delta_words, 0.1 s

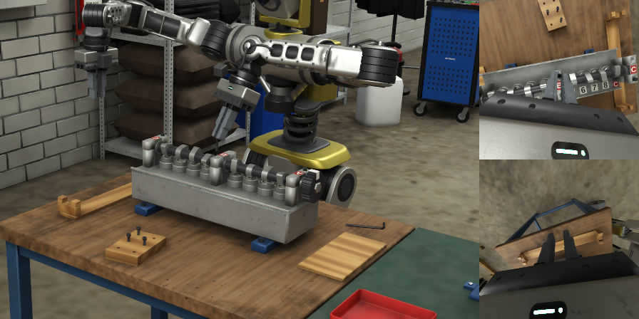R -365 511 2067, 0 100 0, 66 0 75, 18. L -27 515 1738, -37 90 -24, -54 0 84, 9. Base. Camera 738, 1 31 95, 100 -4 0

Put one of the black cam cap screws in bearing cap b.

R right 0 tipaway 0 L down 6 close 8 B500500500
